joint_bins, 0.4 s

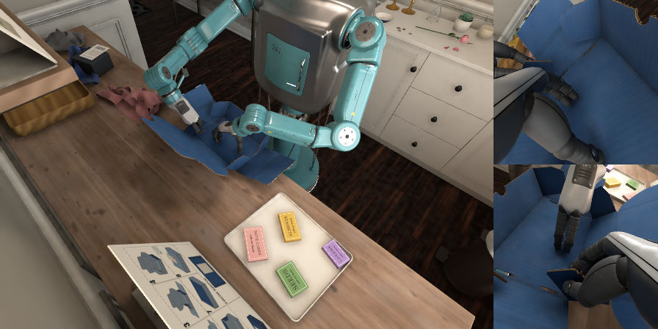R joints 65 18 -49 69 78 -92 -36, 510 -96 857, -32 -13 -94, 15 97 -18, 0, tips 17 41 122, 23 53 124, 5 54 123. L joints 48 24 -51 99 61 -70 -31, 467 31 816, 7 0 -100, -14 99 -1, 82, tips 15 3 124, 21 -94 125, 4 -94 125. Torso joints 268. Base. Camera 910 531 1575, -45 -41 -80, -70 71 3

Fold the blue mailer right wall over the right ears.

112 146 121 176 115 149 144 0 128 129 128 128 128 128 128 129 128 128 128 128 128 128 128 128 207 128 128 128 128 128 128 128 128 128 128 128 128 128
